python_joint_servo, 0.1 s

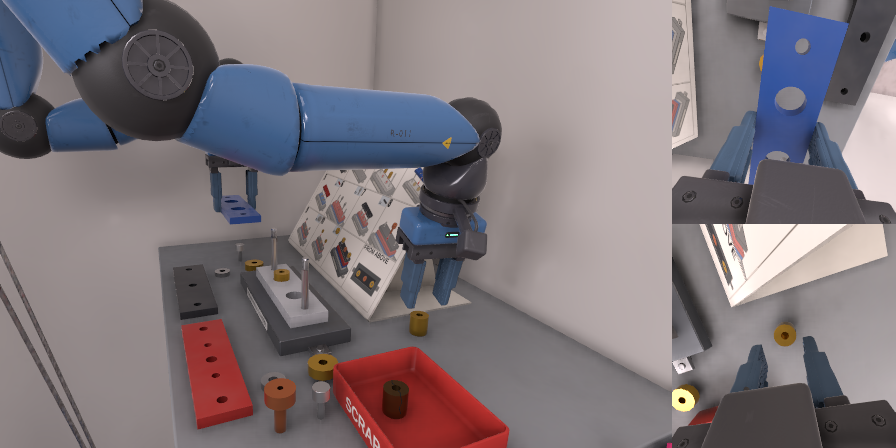R joints -6 26 63 14 -86 -77, 594 -110 926, 3 24 -97, 99 -14 0, 38. L joints 6 -3 114 0 -111 -96, 407 253 987, 0 0 -100, -100 0 0, 54. Torso joints 831. Base. Camera 269 -539 1159, 39 88 -26, 92 -40 3
right.servo_j([-0.101, 0.454, 1.101, 0.240, -1.501, -1.340])
right.gripper.move(0.038)
left.servo_j([0.112, -0.052, 1.991, -0.001, -1.938, -1.678])
left.gripper.move(0.054)
torso.move(0.831)
base.move(0.000, 0.000, 0.000)

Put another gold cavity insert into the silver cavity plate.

right.servo_j([-0.103, 0.455, 1.097, 0.242, -1.490, -1.339])
left.servo_j([0.111, -0.052, 1.995, -0.001, -1.942, -1.677])
left.gripper.move(0.040)
